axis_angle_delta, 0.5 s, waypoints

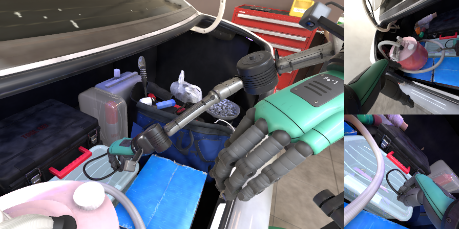R 646 -424 617, 8 -11 -99, 73 -67 14, 0, tips 14 40 125, 19 55 127, 4 51 126, -13 48 122, -27 49 109. L 491 -71 968, 0 0 -100, -100 0 0, 96, tips 15 12 123, 21 -106 124, 4 -106 125, -13 -107 122, -28 -104 102. Camera 677 70 1165, -31 -77 -55, -95 31 10

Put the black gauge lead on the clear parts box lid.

right position: 0.3 0.2 -0.2; rotation: 0.01 0.04 1.00 2.9; thumb: 0.3 2.4 -1.0; index: 0.0 -1.6 -0.6; middle: 0.0 -0.7 -0.4; ring: 0.0 -0.2 -0.1; little: 0.0 0.0 0.0
left position: 0.1 0.0 -0.1; rotation: 0.42 0.91 -0.04 0.1
